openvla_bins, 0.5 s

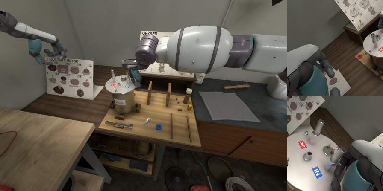R -49 -67 633, -1 77 64, -38 -59 71, 5, tips 24 39 133, 27 74 136, 9 54 92. L -413 -154 512, -1 77 64, -38 59 -71, 16, tips 24 -33 133, 26 -83 135, 8 -55 93. Base. Head 11 40. Camera 578, 0 -77 -64

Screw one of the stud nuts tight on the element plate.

128 128 128 128 128 128 2 128 131 127 128 124 127 128 128 128 128 128 128 128 128 128 33 128 128 128 128 128 128 128 128 128 128 128 128 128 128
